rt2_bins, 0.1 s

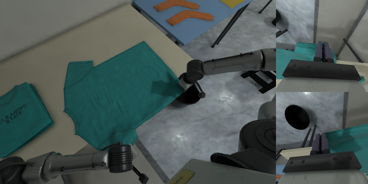R 296 -438 47, -5 0 -100, 0 100 0, 4. L 205 29 83, -5 0 -100, 0 100 0, 5. Base. Head -37 66. Camera 207 -36 705, 32 -24 -92, -60 -80 0

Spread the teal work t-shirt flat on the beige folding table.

0 130 128 130 128 130 128 255 132 128 135 128 131 128 237 128 128 128 128 128
